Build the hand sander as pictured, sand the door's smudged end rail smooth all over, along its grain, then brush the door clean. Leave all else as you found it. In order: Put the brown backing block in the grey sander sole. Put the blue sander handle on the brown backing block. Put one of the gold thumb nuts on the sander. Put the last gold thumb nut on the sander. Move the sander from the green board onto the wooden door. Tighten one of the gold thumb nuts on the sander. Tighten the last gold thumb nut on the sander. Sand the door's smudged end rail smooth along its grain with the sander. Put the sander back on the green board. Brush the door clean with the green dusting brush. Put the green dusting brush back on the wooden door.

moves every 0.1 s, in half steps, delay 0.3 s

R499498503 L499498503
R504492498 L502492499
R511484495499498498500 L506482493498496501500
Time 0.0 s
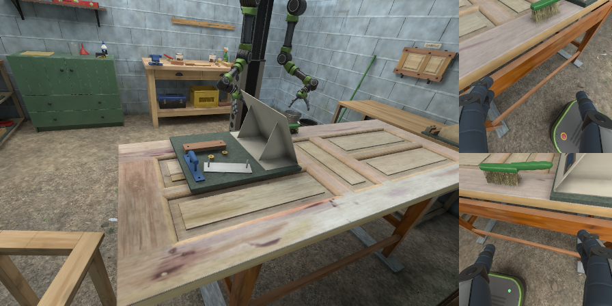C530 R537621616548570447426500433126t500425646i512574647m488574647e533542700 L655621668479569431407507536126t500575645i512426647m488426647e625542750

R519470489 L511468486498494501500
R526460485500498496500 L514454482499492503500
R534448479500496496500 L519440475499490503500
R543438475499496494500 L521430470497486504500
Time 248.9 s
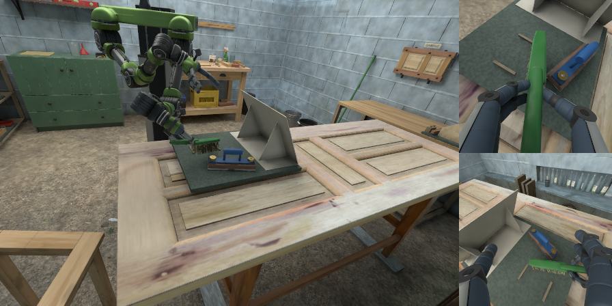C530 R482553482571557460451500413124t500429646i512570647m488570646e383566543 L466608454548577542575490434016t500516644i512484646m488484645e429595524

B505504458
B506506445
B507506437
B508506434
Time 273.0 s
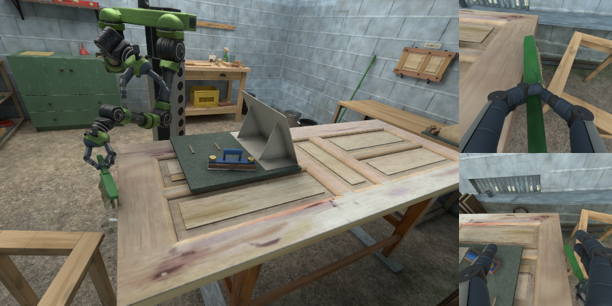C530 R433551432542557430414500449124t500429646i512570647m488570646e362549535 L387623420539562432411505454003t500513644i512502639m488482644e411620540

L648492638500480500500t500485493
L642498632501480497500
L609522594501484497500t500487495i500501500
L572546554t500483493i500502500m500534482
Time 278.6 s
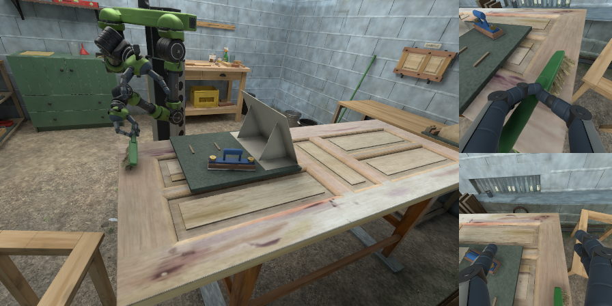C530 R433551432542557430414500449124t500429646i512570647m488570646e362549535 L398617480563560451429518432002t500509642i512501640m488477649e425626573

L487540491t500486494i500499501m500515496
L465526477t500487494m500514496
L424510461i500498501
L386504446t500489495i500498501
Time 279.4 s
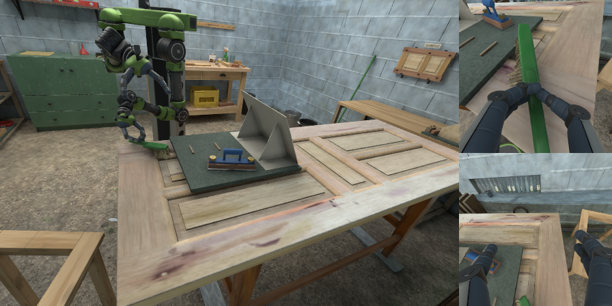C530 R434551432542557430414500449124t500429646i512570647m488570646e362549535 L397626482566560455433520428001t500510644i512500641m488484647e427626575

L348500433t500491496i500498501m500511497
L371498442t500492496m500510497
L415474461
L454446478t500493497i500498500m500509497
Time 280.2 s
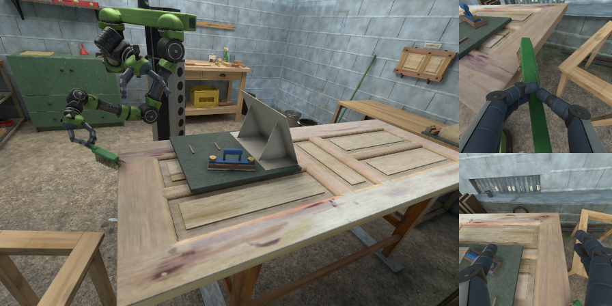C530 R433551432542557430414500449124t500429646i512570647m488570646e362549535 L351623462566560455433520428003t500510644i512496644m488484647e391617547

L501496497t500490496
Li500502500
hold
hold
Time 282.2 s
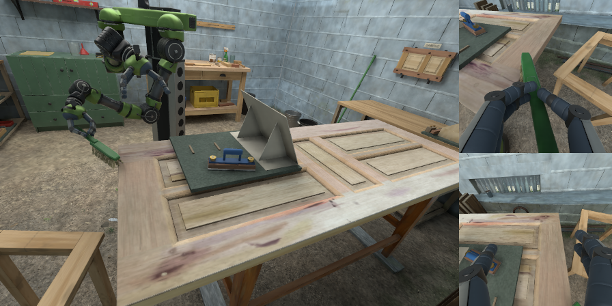C530 R433551432542557430414500449124t500429646i512570647m488570646e362549535 L354613463563558448430514430004t500511645i512494644m488486648e392617548

L560502520478514504500
L565504520478514504500
L566508522479514503500t500492497m500509497
L565512520481512502500t500496499i500501500m500506498
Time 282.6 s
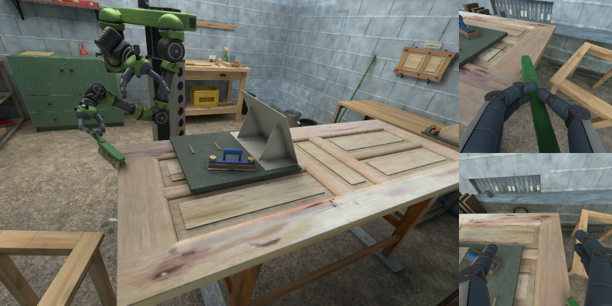C530 R433551432542557430414500449124t500429646i512570647m488570646e362549535 L362613466557552436424503435004t500511645i512494644m488486647e404623557

L562514519486508502500t500499500
L556516515489506501500t500507503i500496502m500496502
L551516514491506500500t500507503
L545516512
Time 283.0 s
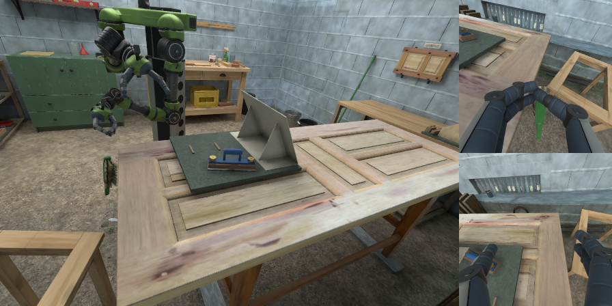C530 R433551432542557430414500449124t500429646i512570647m488570646e362549535 L373613469550544426419494442000t500505642i512494644m488494645e419626568

L540518510496502500500
L531520510
L522524505
L512524501
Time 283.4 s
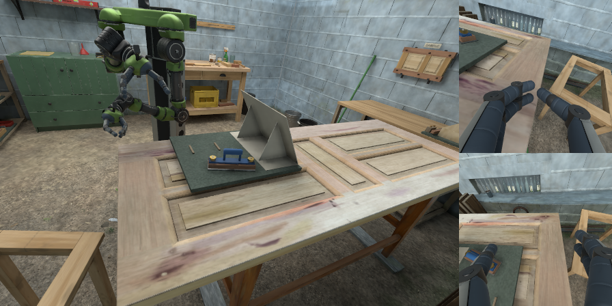C530 R433551432542557430414500449124t500429646i512570647m488570646e362549535 L382616472548541422417491445004t500511645i512490646m488490647e430625577

L505524497
L501522497
L501516497
hold
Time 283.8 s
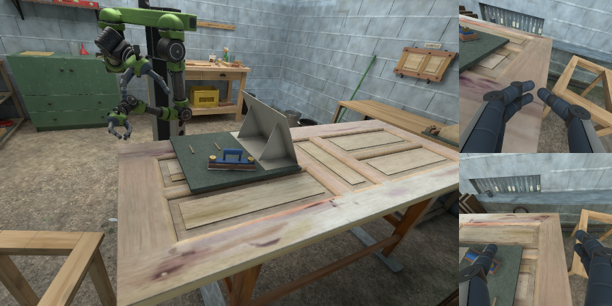C530 R433551432542557430414500449124t500429646i512570647m488570646e362549535 L385619473547540422417490445004t500512645i512490646m488490647e435624581

hold
hold
L501490497
L498476496t500505500i500495500m500495500
L481472487505502502500t500513500i500487500m500487500
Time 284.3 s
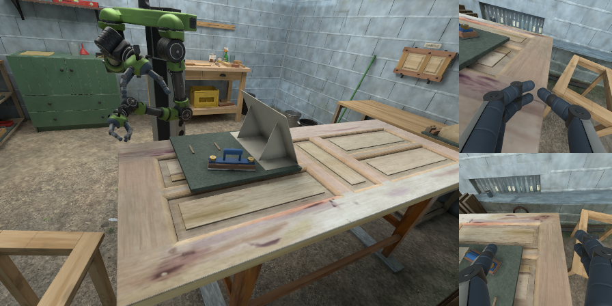C530 R433551432542557430414500449124t500429646i512570647m488570646e362549535 L386621473548540422417491445004t500512645i512490646m488490647e435624582

L459478475511504504500t500521500i500479500m500479500
L437484461519508507500t500526500i500474500m500474500
L420492454523508507500t500528500i500471500m500472500
L405494445526510508500t500528500i500471500m500471500
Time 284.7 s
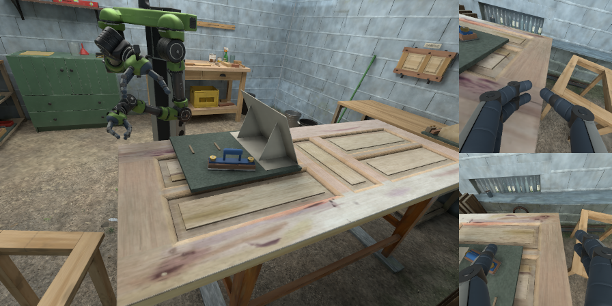C530 R433551432542557430414500449124t500429646i512570647m488570646e362549535 L384618473547541422417491445018t500519645i512483646m488483647e434625581

L397494442528512509500t500528500i500471500m500471500
L397494441531514510500t500524500i500479500m500478500
L403494444531514510500i500484499m500484499
L412494449528512509500
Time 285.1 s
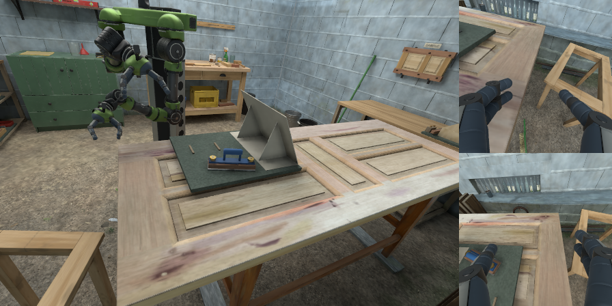C530 R433551432542557430414500449124t500429646i512570647m488570646e362549535 L369616465541553426415495448083t500551646i512451647m488451647e421626569

L420494454524512509500
L433494461521510508500i500498500
L443496468519508507500m500499500
L456498472514506507500
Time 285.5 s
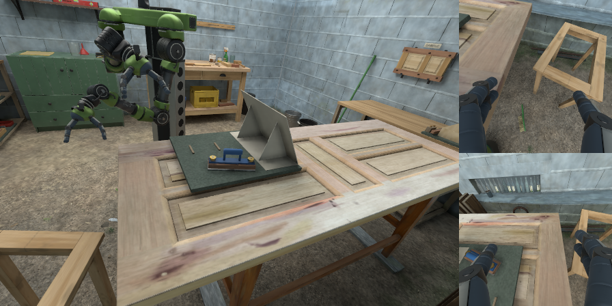C530 R433551432542557430414500449124t500429646i512570647m488570646e362549535 L352615456533568434411499454122t500571646i512431646m488431647e405622553

L466498479511506504500
L480500485
hold
hold
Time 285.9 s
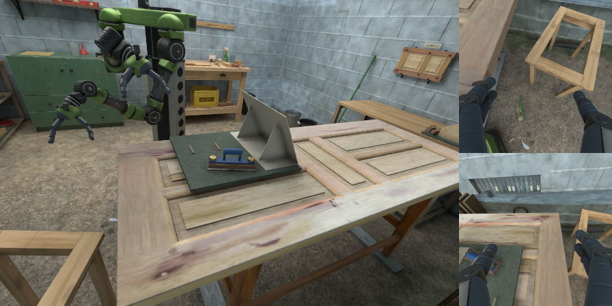C530 R433551432542557430414500449124t500429646i512570647m488570646e362549535 L342614450528575440409500458124t500571646i512430647m488430647e396618544

L501502497501500502500
hold
hold
R488510497502498499500 L498512510t500497500i500504500m500504500
R474518497504496500500 L495524522502502499500t500489500i500512500m500512500
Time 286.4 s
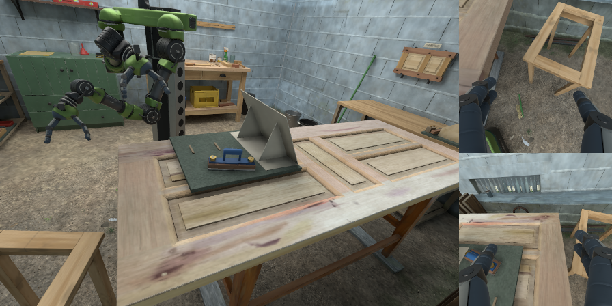C530 R433551432542557430414500449124t500429646i512570647m488570646e362549535 L341614449526576441409500459124t500571646i512430647m488430647e394616541

R454530495509492500500 L492538539504504498500t500489500
R441536497511490499500 L488546550504506500500t500497501i500503501m500502501
R423548497515488499500 L484556565505506502500t500486501i500511501m500510501
R413556499518486500500 L483566577505506502500t500499500i500501500m500501500
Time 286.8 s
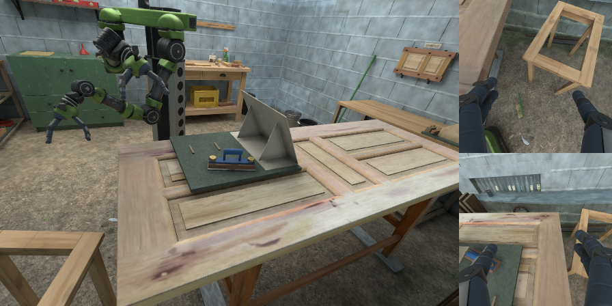C530 R431552432543558431415501448124t500429646i512570647m488570646e361550535 L340615451526577441409500460116t500568646i512434647m488434647e395617543

R396560501520484500500 L483574586505508502500t500487500i500511500m500511500
R385568504522484500500 L484576587505508502500t500504498i500497499m500498499
R376574506522484500500 L484572583505510502500
R371576508521486499500 L485564576505508502500
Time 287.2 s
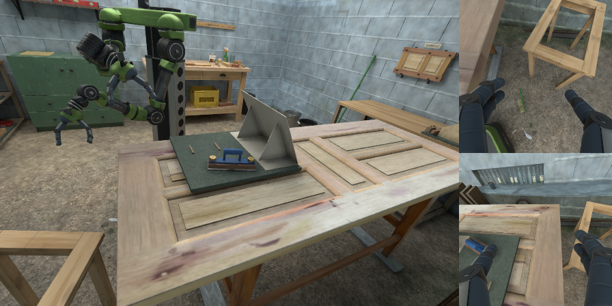C530 R419559432547563438418505443124t500429646i512570647m488570646e353554533 L337624462524578443407501463093t500555647i512445648m488444648e399620550

R369576509520488500500 L489556565505508502500
R367576510517490499500 L491548555505506502500t500501500
R370576511517492499500 L494538543505506502500
R369578513515494499500 L495530531504504503500
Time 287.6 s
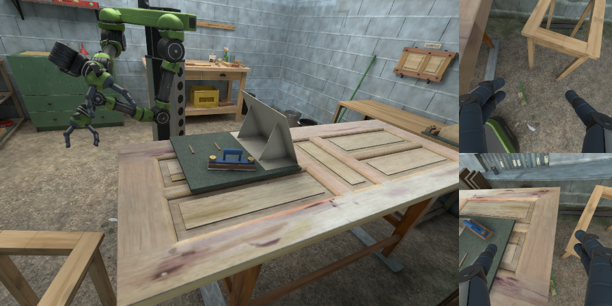C530 R399571434553570451424513436124t500429646i512570647m488570646e341557531 L334636477520580443405501468098t500558645i512443647m488443647e406623559

R369578513513498498500 L497520517
R369578513511500499500 L499510507
R372580514508504498500
R373580516504506500500
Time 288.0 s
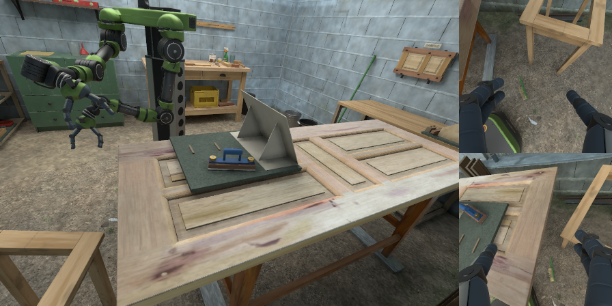C530 R375584437556574461428520434124t500429646i512570647m488570646e328562531 L333643485517582445404501471099t500559645i512442647m488443647e410625563

R374584520503508501500
R375586522501510502500
R379588524498512501500
R380590528496512502500
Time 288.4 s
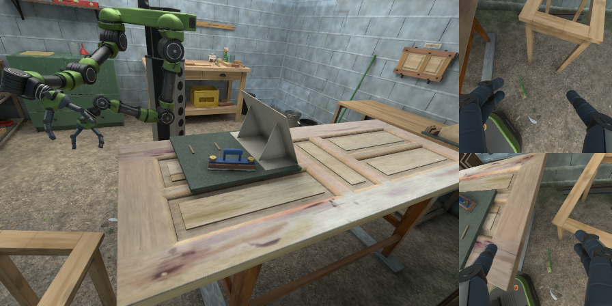C530 R353598440556575464427524436124t500429646i512570647m488570646e316568533 L332644487516582445404500472099t500559645i512442647m488443647e411625564

R383592533495514503500
R387594538491514504500
R390596543489516505500
R394596548489518505500
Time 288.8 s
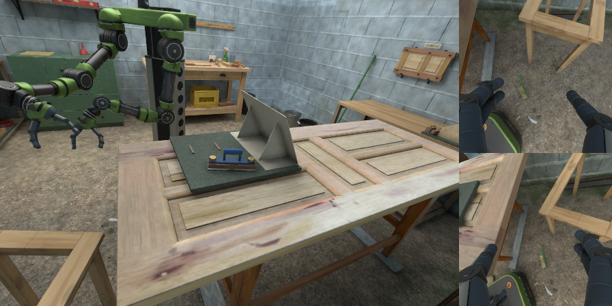C530 R331612444553575460423523441124t500429646i512570647m488570646e306577539 L332644487516582445404500472099t500559645i512442647m488443647e411625564

R399596557488518508500
R403598566488518508500
R409598574486518509500
R414596581486518509500
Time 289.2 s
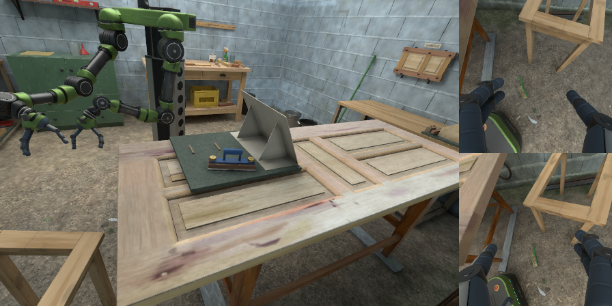C530 R311629451548573451417518447124t500429646i512570647m488570646e299589550 L332644487516582445404500472099t500559645i512442647m488443647e411625564

R425596589486516509500
R433594596488516508500
R443588600489516505500
R454582599489514505500
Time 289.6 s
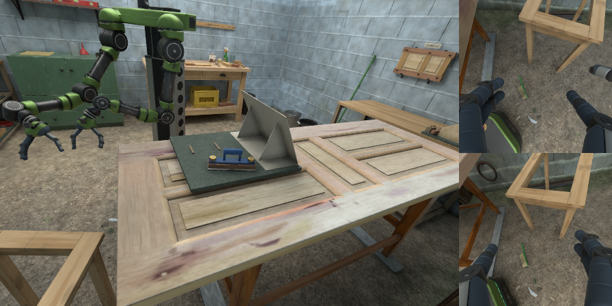C530 R294645463538571440411510455124t500429646i512570647m488570646e296603565 L332644487516582445404500472099t500559645i512442647m488443647e411625564

R465574594491512504500
R474566585494510505500
R482556573495510504500
R487548561496508502500
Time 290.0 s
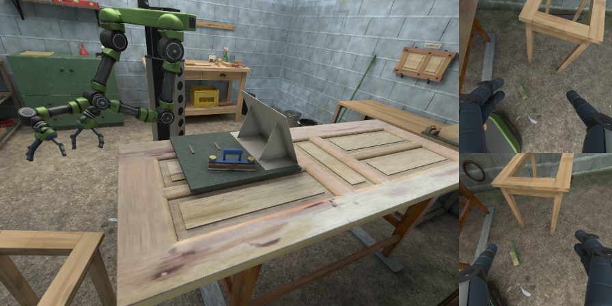C530 R283660480530567432407504463124t500429646i512570647m488570646e298614582 L332644487516582445404500472099t500559645i512442647m488443647e411625564

R493538550498506501500
R494530538
R498518523500502500500
hold
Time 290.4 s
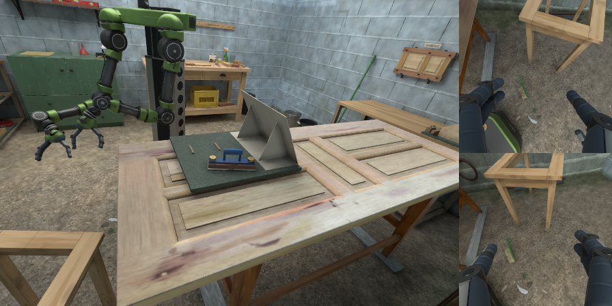C530 R279670494524565428405500469124t500429646i512570647m488570646e303620594 L332644487516582445404500472099t500559645i512442647m488443647e411625564

hold
hold
hold
R501506497 L499506498
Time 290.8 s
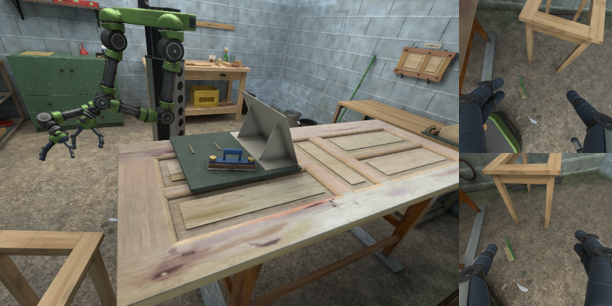C530 R278674499523564427405500470124t500429646i512570647m488570646e304621598 L332644487516582445404500472099t500559645i512442647m488443647e411625564

R501516497e500514500 L499516498e497514499
R499528498e500528500 L501528497e497528499
R500540500e501542502 L501540497e497542499
R499550498e501548502 L501550497e498548501
R501560497e498552501 L501560497e500552500
R501566497e497552499 L501568497e501554502
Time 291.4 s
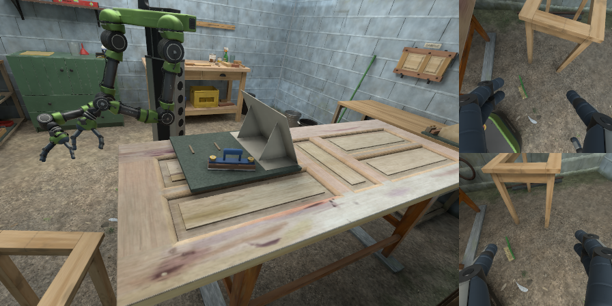C530 R278676499523564427405500470124t500429646i512570647m488570646e304623598 L332647487516582445404500472099t500559645i512442647m488443647e411627564

R501562497e498552501 L501562497e501552502
R502556499e500552500 L501558497e500552500
R501554497e500552500 L502554499e500552500
R502554499e500552500 L502554499e498552501
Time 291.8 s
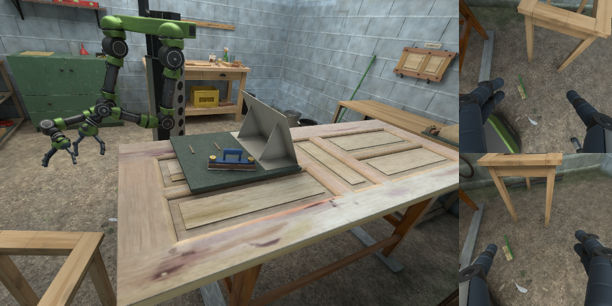C530 R278686499523564427405500470124t500429646i512570647m488570646e304631597 L332656487516582445404500472099t500559645i512442647m488443647e411635564

R499552498e500552500 L502552499e497552499
R499552498e501552502 L499552498e497552499
R499554498e500552500 L499554498e497552499
R502554499e501552502 L501554497e497552499
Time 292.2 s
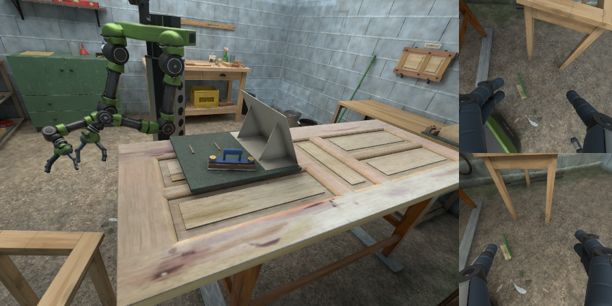C530 R278696499523564427405500470124t500429646i512570647m488570646e304641597 L332666487516582445404500472099t500559645i512442647m488443647e412645564

R502554499e500552500 L501554497e500552500
R502554499e500552500 L501554497e500552500
R499552498e500552500 L501552497e497552499
R499554498e500552500 L501556497e498552501
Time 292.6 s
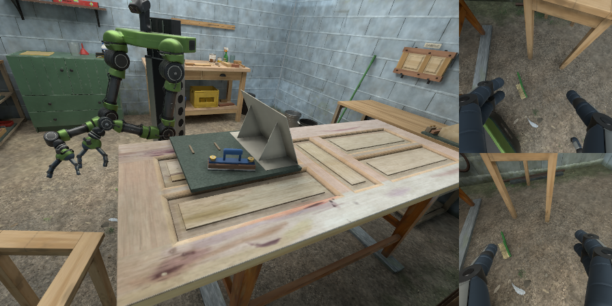C530 R278705499523564427405500470124t500429646i512570647m488570646e304650597 L332675487516582445404500472099t500559645i512442647m488443647e412654564

R499554498e500552500 L501554497e498552501
R502552499e501552502 L500554500e498552501
R502552499e501552502 L500552500e497552499
R502552499e500552500 L500552500e497552499
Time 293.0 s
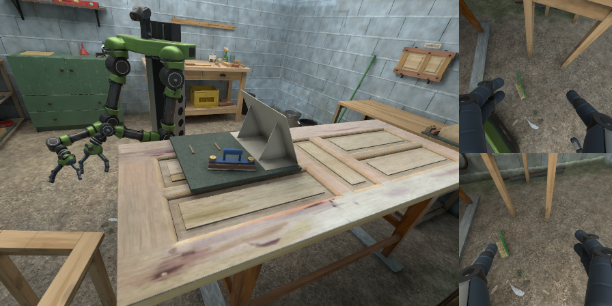C530 R278714499523564427405500470124t500429646i512570647m488570646e304659597 L332684487516582445404500472099t500559645i512442647m488443647e412663564

R499552498e500552500 L501552497e497552499
R499552498e500552500 L501552497e497552499
R499548498e501552502 L501548497e497552499
R502540499e502552504 L501540497e496550497
